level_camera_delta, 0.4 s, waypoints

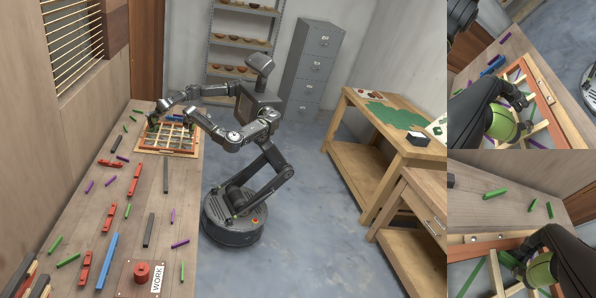R -306 933 1576, 9 99 8, -74 1 67, 6, tips 15 35 124, 23 56 126, 7 55 126, -10 42 56, -22 42 51. L -66 888 1485, 0 100 1, 3 1 -100, 21, tips 15 -29 125, 23 -65 125, 6 -65 126, -10 -41 66, -21 -39 60. Base. Camera 984, 8 54 83, 99 -14 0

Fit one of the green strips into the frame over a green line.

R501512501496500503494t501509497i499496498m499496498r500500501l500500500 L500500500500500500499t500500500i500500500m500500500r500500500l500500500 B500500500
